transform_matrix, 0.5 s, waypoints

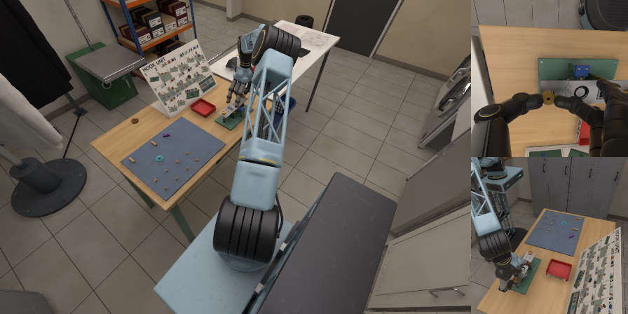R 563 -695 87, -1 8 -100, 5 100 8, 17, tips 0 -23 158, 30 96 176, 0 18 160, -30 96 176. Base. Camera -16 144 863, 36 -47 -81, -80 -60 0
matrix: -0.999 0.050 -0.011 0.563 0.049 0.996 0.079 -0.695 0.015 0.079 -0.997 0.087; gripper: 0.017; thumb: 0.000 -0.023 0.158; index: 0.030 0.096 0.176; middle: 0.000 0.018 0.160; ring: -0.030 0.096 0.176
base: 0.000 0.000 0.000

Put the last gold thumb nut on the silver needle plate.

matrix: -0.570 0.820 0.056 0.565 0.822 0.567 0.057 -0.695 0.015 0.079 -0.997 0.086; gripper: 0.002; thumb: 0.000 -0.018 0.156; index: 0.030 0.095 0.176; middle: 0.000 0.010 0.156; ring: -0.030 0.095 0.176
